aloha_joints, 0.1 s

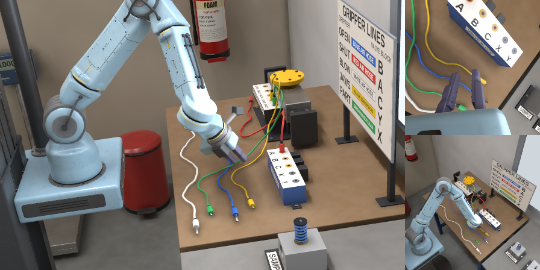R joints -6 40 -46 124 -68 -58 -153, 522 -168 109, 53 17 -83, 73 -58 35, 24. Torso joints 510. Camera 370 -1591 870, 4 90 -43, 99 -9 -11
[-0.098, 0.696, -0.795, 2.172, -1.180, -1.014, -2.668, 0.34, 0.510]

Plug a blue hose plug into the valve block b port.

[-0.126, 0.722, -0.863, 2.121, -1.355, -0.982, -2.645, 0.34, 0.510]
